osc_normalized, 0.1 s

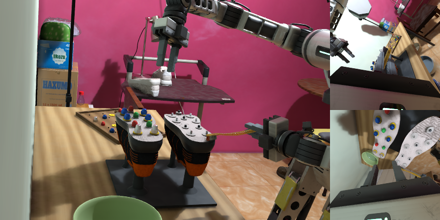R 604 -31 1136, 18 43 -88, -79 -47 -39, 40. L 367 84 992, 31 -95 -7, -20 1 -98, 7. Base. Camera 920 1096 1350, -27 -92 -28, -96 24 12

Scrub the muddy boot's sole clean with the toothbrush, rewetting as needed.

[0.000, 0.000, 0.000, 0.000, 0.000, 0.000, 0.27, -0.006, -0.003, 0.000, 0.000, 0.000, 0.000, 1.00, 0.000, 0.000, 0.000]
